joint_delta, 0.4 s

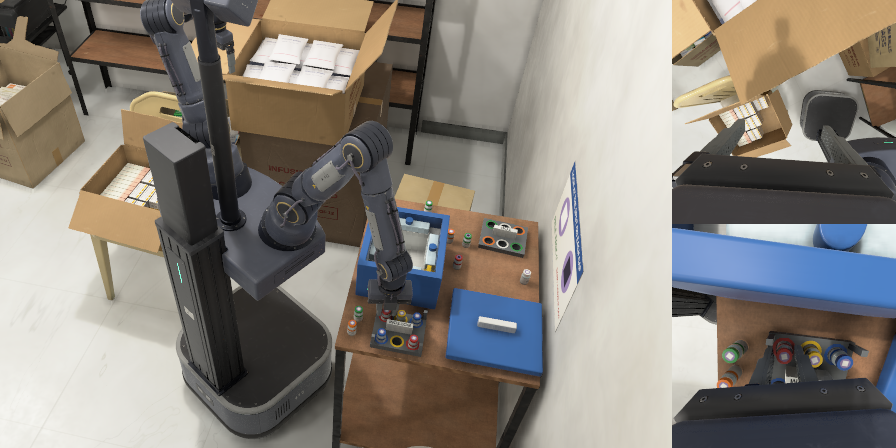R joints 76 16 -12 122 16 28 -146, 95 -500 47, 8 8 -99, 70 -71 0, 29. L joints 28 -2 -4 98 -18 74 -29, 311 454 292, 0 0 -100, 0 -100 0, 110. Torso joints 512. Base. Camera -754 -1111 1436, 51 48 -72, 71 -71 2

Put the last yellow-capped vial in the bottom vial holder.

R430387477463396638641506 B500500500
